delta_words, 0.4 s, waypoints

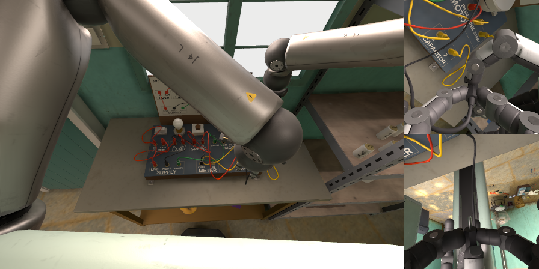R 174 449 267, -20 75 -63, 95 0 -30, 9, tips 0 -15 129, 23 78 145, 0 12 131, -23 82 144. L 170 429 260, 32 81 49, 42 -58 69, 5, tips 0 13 143, 23 -79 145, 0 -10 146, -23 -81 144. Base. Head 2 53. Camera 664, 0 80 60, 100 0 0

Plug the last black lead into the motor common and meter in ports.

R down 1 tipaway 0 open 7t500494500i500502499m500504499r500501499 L up 1 tipaway 0 close 5t500475485i500500500m500539472r500500500
